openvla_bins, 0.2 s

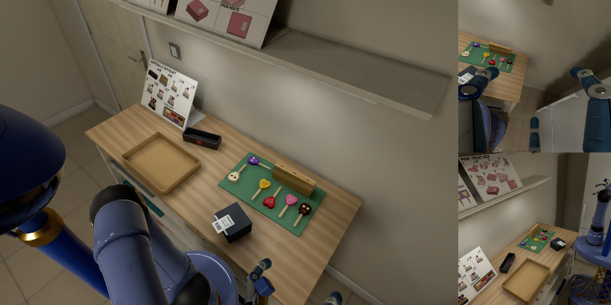R 114 256 442, 64 -9 77, 63 63 -45, 128, tips 0 -72 147, 62 36 147, -62 36 147. Base. Camera 1026, -1 -68 -74

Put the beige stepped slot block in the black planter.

155 136 144 138 106 135 200 128 132 128 123 125 128 133 125 128 128 128 128
